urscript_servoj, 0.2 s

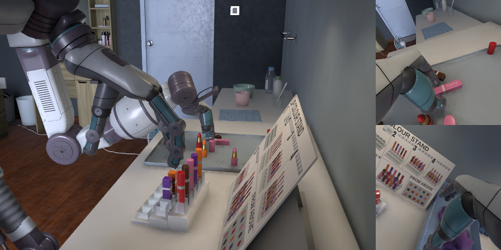R joints 106 76 -85 136 -127 72 -114, 581 -280 253, 0 0 -100, 100 0 0, 119, tips 21 -14 152, 30 130 154, 6 130 155. L joints 27 6 9 118 -31 -101 82, 590 439 25, 30 3 -95, 10 -99 0, 17, tips 22 -32 153, 23 -84 155, 9 -54 92. Torso joints 475. Base. Camera 793 -796 462, -22 93 -30, 97 23 0
servoj([1.8448, 1.3185, -1.4879, 2.3698, -2.2131, 1.2599, -1.9952]) # right
rq_move(0) # right
set_thumb([0.021, -0.014, 0.152]) # right
set_index([0.030, 0.130, 0.154]) # right
set_middle([0.006, 0.130, 0.155]) # right
servoj([0.4646, 0.1134, 0.1569, 2.0587, -0.5398, -1.7669, 1.4242]) # left
rq_move(218) # left
set_thumb([0.022, -0.032, 0.153]) # left
set_index([0.023, -0.084, 0.155]) # left
set_middle([0.009, -0.054, 0.092]) # left
set_torso([0.475])
set_base([0.000, 0.000, 0.0000])

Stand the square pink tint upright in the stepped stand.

rq_move(233) # left
set_thumb([0.022, -0.037, 0.153]) # left
set_index([0.023, -0.079, 0.155]) # left
set_middle([0.009, -0.054, 0.093]) # left
set_base([0.000, 0.000, -0.0003])
